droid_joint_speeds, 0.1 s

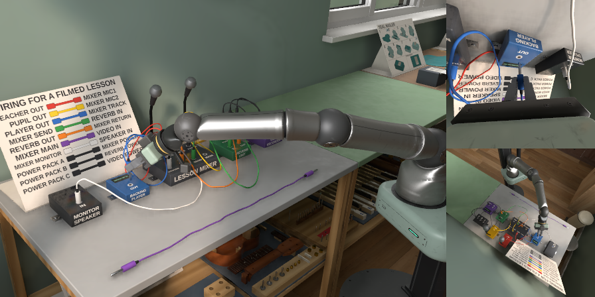R joints -8 70 -53 40 34 35 19, 892 -187 95, 64 -43 -64, 56 83 0, 13. Torso joints 330. Base. Camera 994 938 687, -28 -86 -43, -95 30 3

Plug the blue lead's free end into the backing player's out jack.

[0.01, 0.02, 0.00, -0.02, 0.00, 0.00, 0.01, 1.00, 0.000, 0.000, 0.000, 0.00]
